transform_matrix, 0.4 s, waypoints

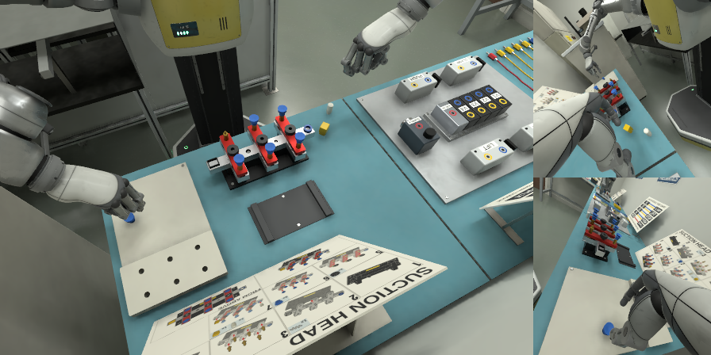R 575 -244 75, 0 1 -100, 34 94 1, 27, tips 14 21 134, 17 81 135, 7 47 80, -11 44 71. L 393 353 152, 0 0 -100, -18 98 0, 28, tips 15 -20 122, 16 -82 123, 7 -47 80, -11 -43 71. Base. Camera 911 -21 642, -50 13 -86, 25 97 0
right matrix: -0.939 0.345 -0.002 0.575 0.345 0.939 0.007 -0.244 0.004 0.006 -1.000 0.075; gripper: 0.027; thumb: 0.014 0.021 0.134; index: 0.017 0.081 0.135; middle: 0.007 0.047 0.080; ring: -0.011 0.044 0.071
left matrix: -0.983 -0.184 0.001 0.393 -0.184 0.983 0.002 0.353 -0.002 0.002 -1.000 0.152; gripper: 0.028; thumb: 0.015 -0.020 0.122; index: 0.016 -0.082 0.123; middle: 0.007 -0.047 0.080; ring: -0.011 -0.043 0.071
base: 0.000 0.000 0.000

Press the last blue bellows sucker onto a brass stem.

right matrix: -0.940 0.341 -0.002 0.577 0.341 0.940 -0.001 -0.255 0.002 -0.001 -1.000 0.061; thumb: 0.014 0.022 0.134; index: 0.017 0.080 0.135
left thumb: 0.014 -0.019 0.122; index: 0.016 -0.081 0.123
